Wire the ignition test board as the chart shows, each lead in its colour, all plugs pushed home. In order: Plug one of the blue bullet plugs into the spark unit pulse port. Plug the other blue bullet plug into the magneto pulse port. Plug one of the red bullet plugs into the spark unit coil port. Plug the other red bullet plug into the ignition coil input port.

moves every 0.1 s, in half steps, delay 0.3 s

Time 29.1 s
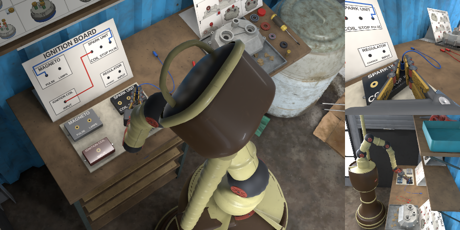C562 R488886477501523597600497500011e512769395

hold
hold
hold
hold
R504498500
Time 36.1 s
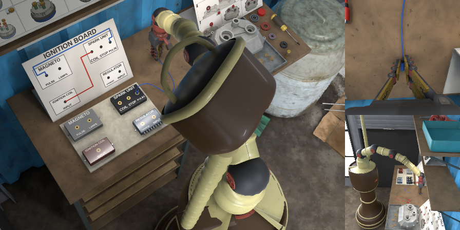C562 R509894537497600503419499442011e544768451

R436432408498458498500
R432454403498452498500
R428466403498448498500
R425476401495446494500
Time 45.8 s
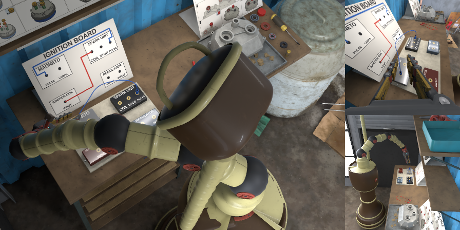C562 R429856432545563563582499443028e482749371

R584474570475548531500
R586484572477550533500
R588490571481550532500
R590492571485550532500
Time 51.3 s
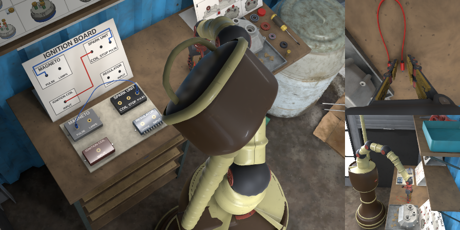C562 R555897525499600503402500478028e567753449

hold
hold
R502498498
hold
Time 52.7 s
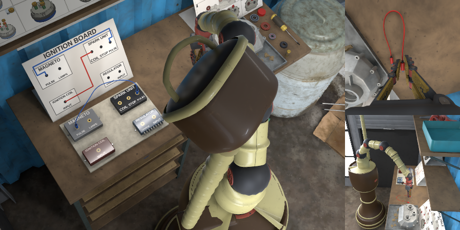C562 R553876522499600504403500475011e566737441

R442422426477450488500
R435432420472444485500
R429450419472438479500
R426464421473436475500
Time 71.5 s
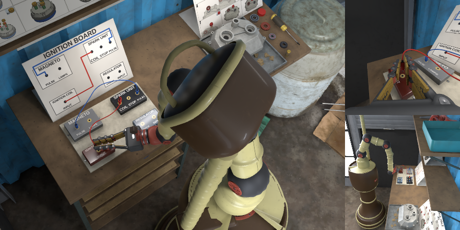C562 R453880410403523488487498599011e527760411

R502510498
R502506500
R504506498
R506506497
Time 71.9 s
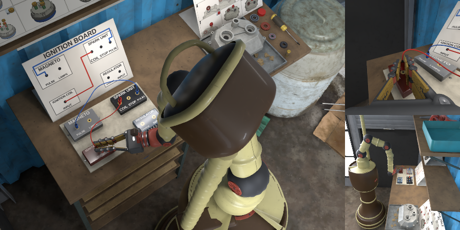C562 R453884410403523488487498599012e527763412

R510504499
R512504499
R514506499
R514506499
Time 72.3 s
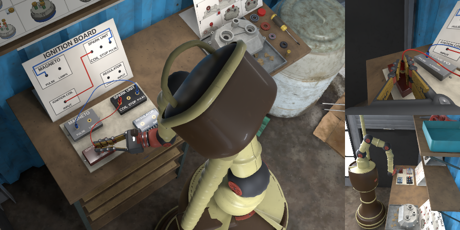C562 R454884410403522488487497599012e527765412

hold
hold
hold
R508504497
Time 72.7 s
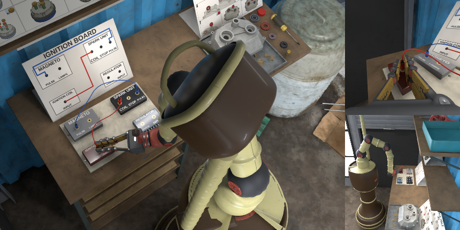C562 R455885410403522488487498599012e527765413

R508506497
R508510497
R508512495
R506512495
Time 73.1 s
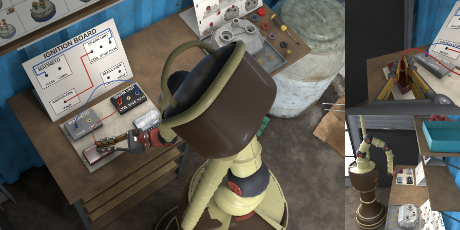C562 R455885410403522488487497599012e528766413

R504514496
hold
hold
hold
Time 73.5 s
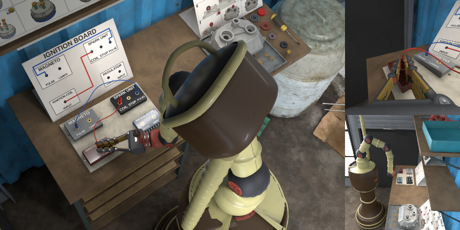C562 R455886410403522488487497599012e527767414

R506506495
Re508508483
R503508494
hold
hold
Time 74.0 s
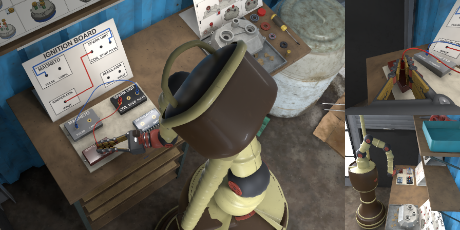C562 R455886410403522488487497599012e528767413

hold
R506508495
hold
hold
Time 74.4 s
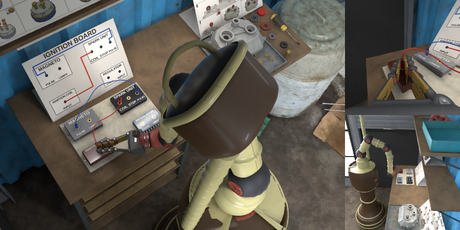C562 R455886410403521488487497599012e528767412

R504502496e503498494
R502498498e503494492
R502496498e502494496
Re498498500
hold
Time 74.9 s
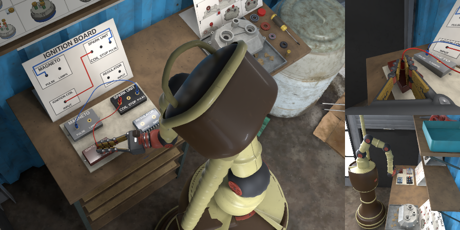C562 R455886410403522488487497599012e529767412

hold
R502496498500500500516
hold
hold
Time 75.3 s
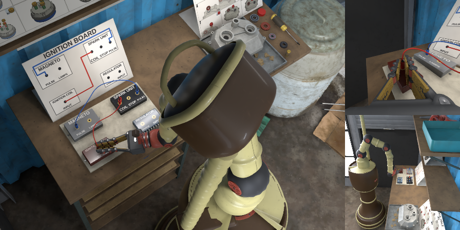C562 R455886410403523488487498599012e529766411

hold
hold
hold
hold
hold
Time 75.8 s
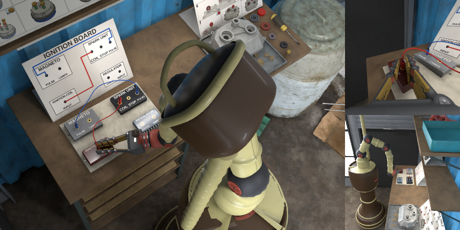C562 R455886410403523488487498599027e528766411

R518496500
R534490502
R543462504
R541430504500500498500
R526402501502498496500
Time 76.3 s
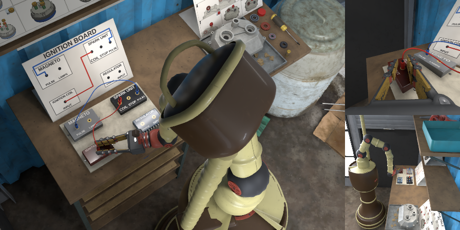C562 R457886410403523488487498599028e531766413

R514392499501498494500
R516396498501498488500
R532412501500498482500
R551446505498498484500
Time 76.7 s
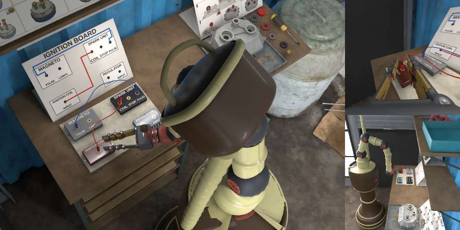C562 R464871411404525488487497599028e538746409

R563478506499500488500
R551496507
R533496505
R516498498498500500500
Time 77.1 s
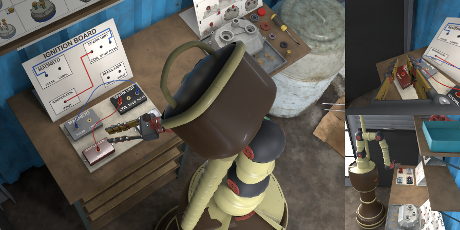C562 R472857412407536488487499599028e548729404

hold
hold
hold
hold
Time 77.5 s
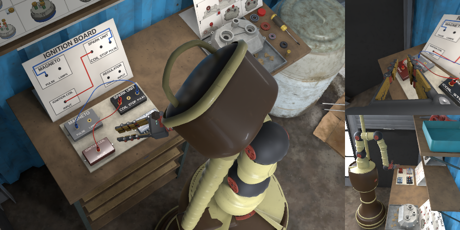C562 R477857413408537488487500599028e551728405

hold
hold
R504496500
hold
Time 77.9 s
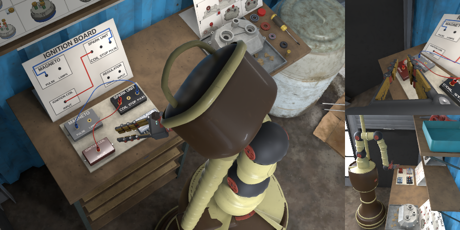C562 R477857413408537488487500599028e551728405

hold
hold
hold
hold
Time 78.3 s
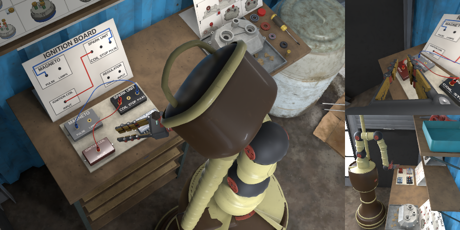C562 R478856413408537488487500599028e551728405

hold
hold
hold
hold
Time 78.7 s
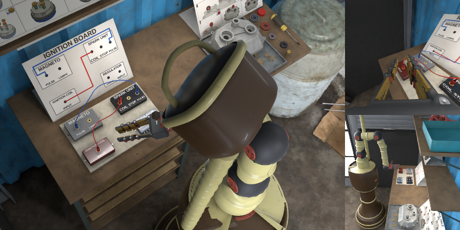C562 R478856413408537488487500599028e551728405

done
